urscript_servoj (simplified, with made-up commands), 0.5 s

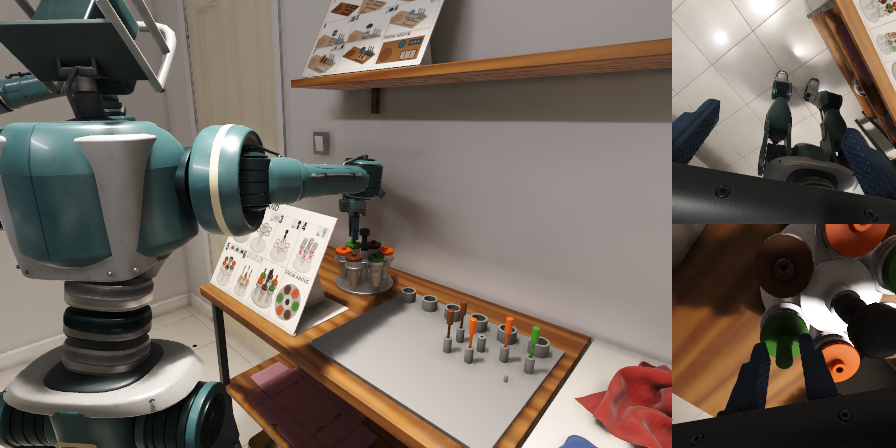R joints 81 42 -83 51 -95 87 -97, 590 -390 144, -1 0 -100, -96 -28 0, 27. L joints 124 49 -87 123 125 -102 78, 309 170 389, 0 0 -100, 0 -100 0, 110. Torso joints 470. Base. Camera -552 -432 511, 96 8 -28, 8 -100 -1
right: servoj([1.4212, 0.7252, -1.4541, 0.8937, -1.6657, 1.5188, -1.6851])
right: rq_move(192)
left: servoj([2.1564, 0.8628, -1.5114, 2.1418, 2.1748, -1.7725, 1.3543])
left: rq_move(0)
set_torso([0.470])
set_base([0.000, 0.000, 0.0000])

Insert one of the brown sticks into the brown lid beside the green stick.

right: servoj([1.5027, 0.7587, -1.4400, 0.9440, -1.6568, 1.6141, -1.6693])
left: servoj([2.1566, 0.8618, -1.5114, 2.1416, 2.1751, -1.7724, 1.3551])
